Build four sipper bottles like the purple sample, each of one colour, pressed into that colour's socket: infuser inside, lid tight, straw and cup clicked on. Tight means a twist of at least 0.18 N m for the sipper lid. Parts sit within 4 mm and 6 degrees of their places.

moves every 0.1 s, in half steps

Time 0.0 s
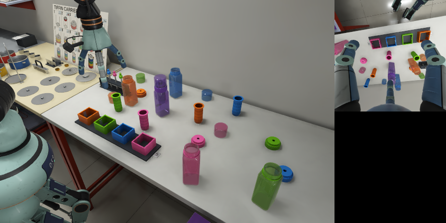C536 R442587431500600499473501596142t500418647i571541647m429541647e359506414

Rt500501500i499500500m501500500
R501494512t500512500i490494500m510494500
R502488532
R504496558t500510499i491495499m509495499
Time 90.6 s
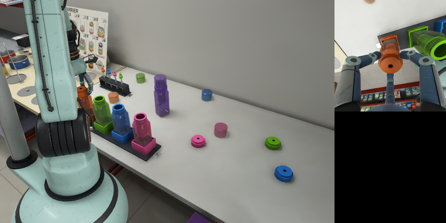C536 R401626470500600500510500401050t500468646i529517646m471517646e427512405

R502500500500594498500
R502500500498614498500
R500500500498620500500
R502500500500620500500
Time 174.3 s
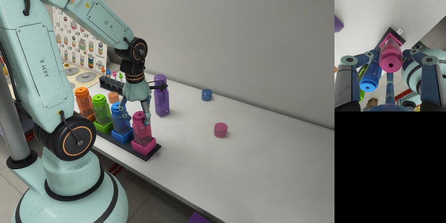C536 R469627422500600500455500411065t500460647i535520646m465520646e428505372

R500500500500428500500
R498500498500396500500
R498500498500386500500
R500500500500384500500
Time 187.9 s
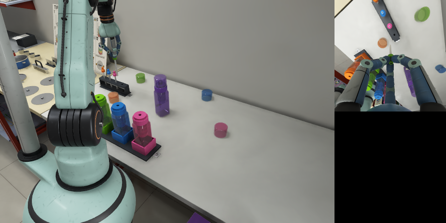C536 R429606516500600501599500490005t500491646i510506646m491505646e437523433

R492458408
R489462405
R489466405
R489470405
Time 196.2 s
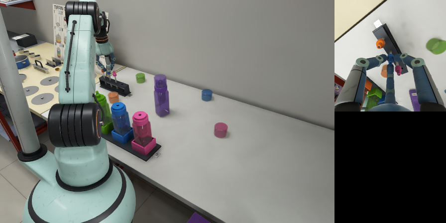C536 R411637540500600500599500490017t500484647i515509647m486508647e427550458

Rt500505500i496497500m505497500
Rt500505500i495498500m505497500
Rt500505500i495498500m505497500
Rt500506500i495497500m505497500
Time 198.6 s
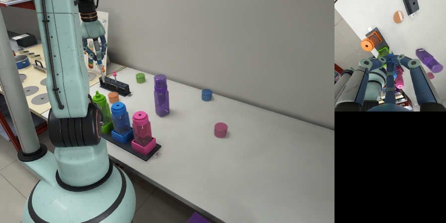C536 R424594478499600501600501490005t500490646i510505646m492505646e439507397

R539474399
R541474399
R545478400
R549482400498500498500
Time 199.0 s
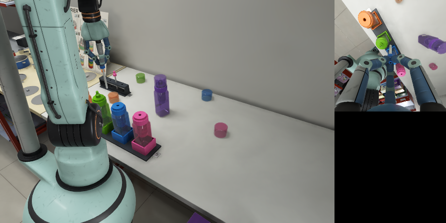C536 R434589456499600501599501490005t500490646i510505646m492505646e441506373

R554490403
R554502407
R543522431
R530536458
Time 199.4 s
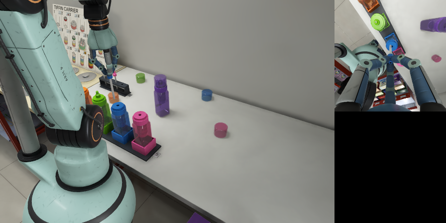C536 R444591438499600501599501490005t500490646i510505646m492505646e436508354

R516528482
hold
hold
hold
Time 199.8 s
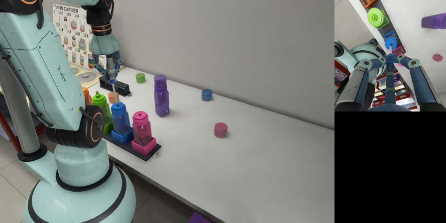C536 R445593437500600500599500490005t500490646i510505646m492505646e434508353

R502504502
R504510502
R502516500
R500520500
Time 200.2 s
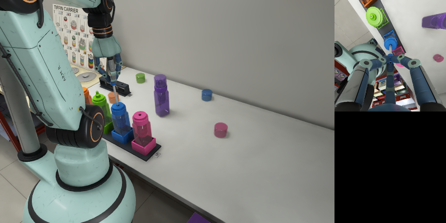C536 R446596437500600500600500490005t500490646i510505646m492505646e434508354

R500512500
hold
hold
R500532500
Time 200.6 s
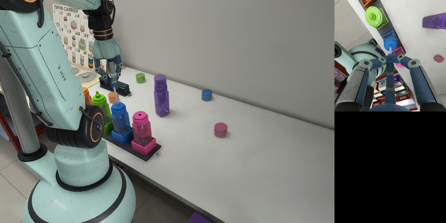C536 R446598437500600500599500490005t500490646i510505646m492505646e434508355

R500564500
R502578500
R502576500
R500558500
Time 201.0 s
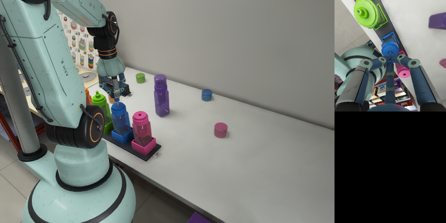C536 R446614437500600499600500490005t500490646i510505646m492505646e435506363

R500538500
R500528498
R500524498
R500518500
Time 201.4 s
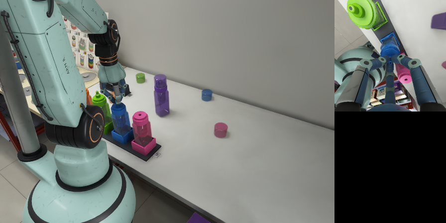C536 R446618437500600500600500490005t500490646i510505646m492504646e436506366

hold
R500516500498500500500
hold
R500514500
R500504500
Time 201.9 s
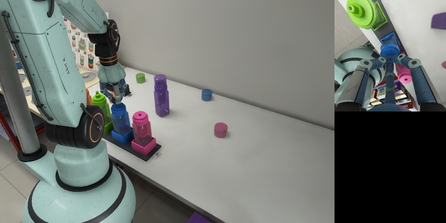C536 R446618437500600499600500490005t500490646i510505645m492505646e436506367

R500494500
R500492500
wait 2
R500500500t500506497i492495496m508495495
R502498500t500501500i499500500m501500500
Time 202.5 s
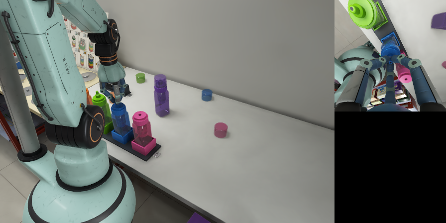C536 R446618437500600499600500490005t500490646i510506646m492505646e436506366

R504474500t500498500i502501500m498501500
R510450501t500496500i503502500m497502500
R539450504500498500500t500490499i509506500m490506500
R571468508500494500500t500478500i519511500m480512500
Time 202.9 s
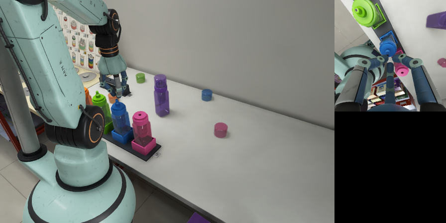C536 R450610437500600500600500491014t500484647i514508646m488507646e433506363

R592490514500492500500t500470500i527516500m472516500
R604506516500492498500i521512500m478513500
R607516518500492498500
R607522520500492498500
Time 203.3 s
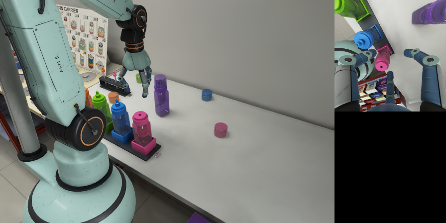C536 R471610441499600500600501497072t500456647i538522646m462522647e432505376

R603526525500492498500
R604528529500492496500t500499500
R600530533500492496500
R599532537500492498500
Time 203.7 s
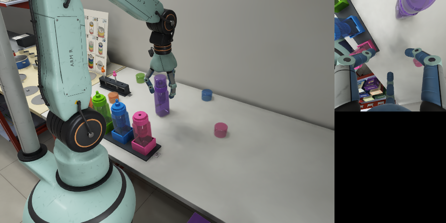C536 R493615447499600499600501503076t500454647i540523646m460523647e444507392

R595534544500492498500
R592536548502492498500
R589538554502492498500
R583538559502494498500
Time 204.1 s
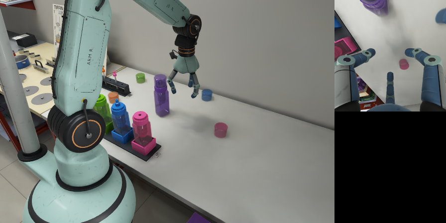C536 R513623458499600499600501508076t500454647i540523646m460523647e460514407

R578538566502492498500
R575540572500492498500
R565540579500492498500
R558540586502492498500
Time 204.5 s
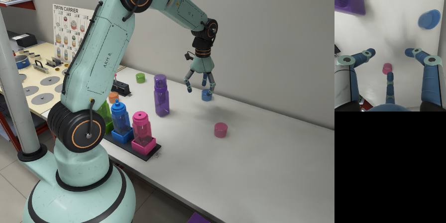C536 R529631473499600499599501514076t500454647i540523646m460523647e475527420

R548540591502492498500
R541542594502492498500
R531542597502492500500
R521544598502492500500
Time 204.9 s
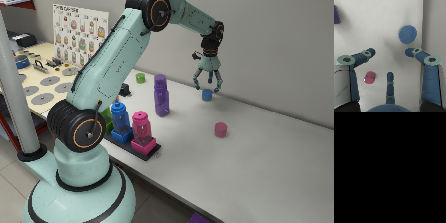C536 R538639493499600499598501520076t500454647i540523646m460523647e484544434

R512546585502492498500
R503544566502492498500
R500528536
hold
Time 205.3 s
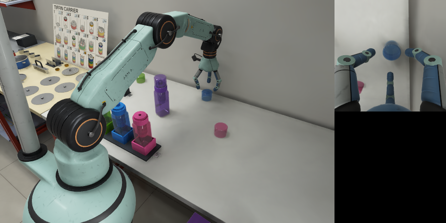C536 R539647507500600499597501524076t500454647i540523646m460523647e487559443

R498500502
hold
hold
hold
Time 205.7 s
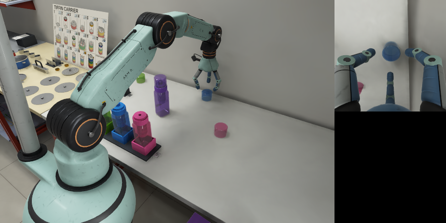C536 R539647508500600500597500524076t500454647i540523646m460523647e487558443

R500526502
R500552504
R500560504
R502550502
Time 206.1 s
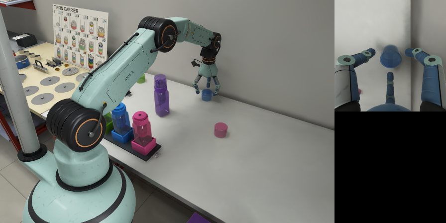C536 R539656508500600500597500524076t500454647i540523646m460523647e488563444

R500530500
hold
hold
hold
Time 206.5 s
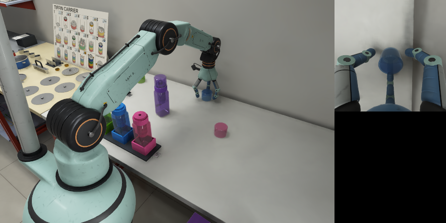C536 R539660508500600500597500524076t500454647i540523646m460523647e489565445

Rt500506500i495497500m505497500
Rt500512500i490494500m510494500
Rt500512500i490494500m510494500
Rt500512500i490494500m510494500
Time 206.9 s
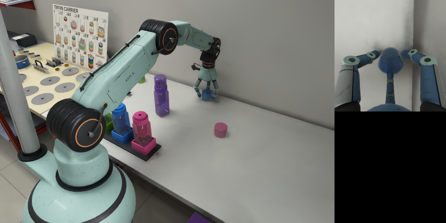C536 R539660508500600500597500524055t500465647i531518646m469518647e489565445

Rt500502500i498499500m503498500
Rt500507498i492495498m509495497
Rt500512496i484491494m516491494
Rt500517494i479488491m521488491
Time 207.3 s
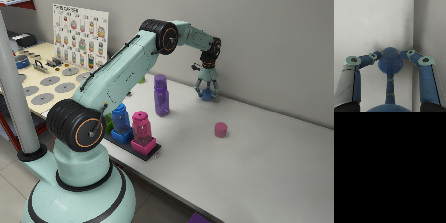C536 R539660508500600500597500524048t500469646i528516646m472516646e489565445

R500496498
R500476486m519489492
R500456468i481490492
R495446440
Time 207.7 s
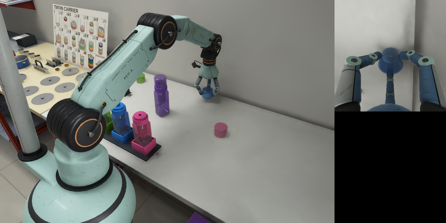C536 R539654503500600500597500524047t500469646i528516646m472516646e488559442

R487448417
R475448404
R467450405
R460452410
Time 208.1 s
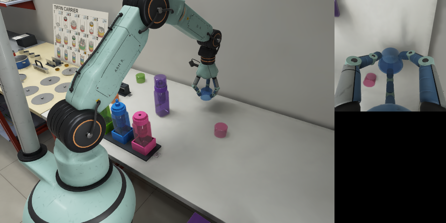C536 R534643483501600501597499525047t500469646i528516646m472516646e482539430

R452452415
R442452418
R437452425
R430452431
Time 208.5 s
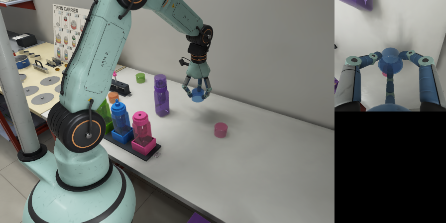C536 R522632466501600501597499525047t500469646i528516646m472516646e471522417

R424452436
R419454443
R416454447
R412456453
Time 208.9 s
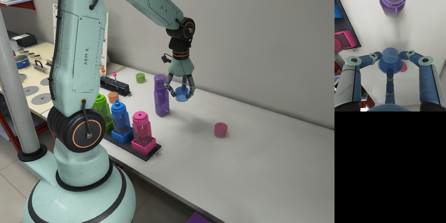C536 R504622453501600501597499525047t500469646i528516646m472516646e455511403

R409456458
R403456463i482489493m520490492
R402458467
R400460471
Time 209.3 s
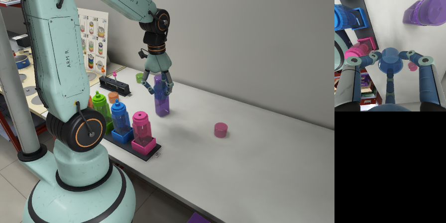C536 R484613444501600500597499525047t500469646i528516646m472516646e439506387

R399464475
R397466479
R395470482
R396478484
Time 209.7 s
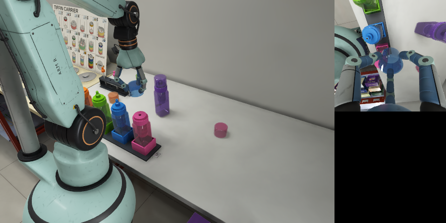C536 R461606439502600500597498524047t500470646i528516646m473516646e430506368

R398488487
R421510493
R447526496
R474520499
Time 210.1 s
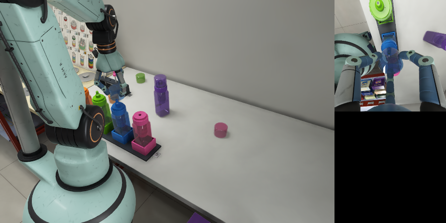C536 R446608437501600500597499524047t500470646i528516646m473516646e435507360

hold
R498500500
R500500502500500502500
R500500502
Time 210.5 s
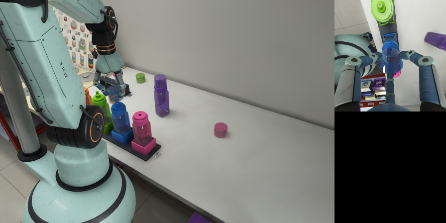C536 R446609437500600500597500524047t500470646i528516646m473516646e435507360

hold
R498504500
R498522500
R498540500
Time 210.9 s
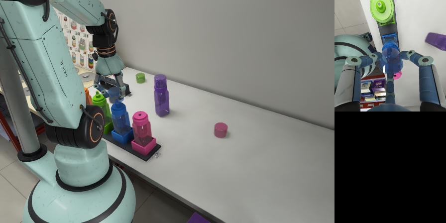C536 R446612438500600500597500524047t500470646i528516646m473516646e435507361

R500538498
R500526498
R500520498
R500516500
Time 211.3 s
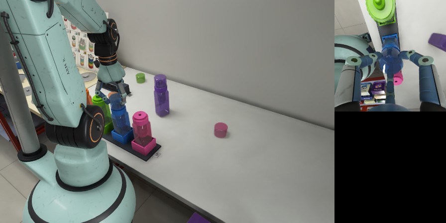C536 R446618437500600500597500525047t500469646i528516646m472516646e436506366

R500516502
R500518500
R500518498
R500522500t500514495i480490492
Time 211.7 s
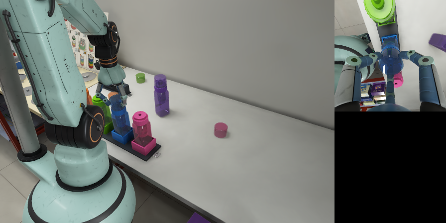C536 R446620437500600501597500525047t500470646i528516645m472516645e436506367

R500522500
hold
hold
R500506500
R500492500
